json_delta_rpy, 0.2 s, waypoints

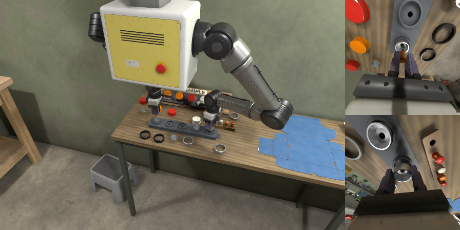R 220 -211 70, 0 0 -100, 95 -30 0, 40. L 209 102 100, 0 0 -100, -100 -9 0, 15. Base. Camera -797 -351 914, 75 26 -61, 32 -95 -1

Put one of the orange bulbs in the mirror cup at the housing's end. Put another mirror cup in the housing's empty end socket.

{"right": {"position": {"x": 0.5, "y": 0.1, "z": -7.5}, "grip": 0.34}, "left": {"position": {"x": 0.2, "y": -0.3, "z": 0.0}, "grip": 0.11}, "base": {"forward": 0.0, "left": 0.1, "turn_left": 0.0}}
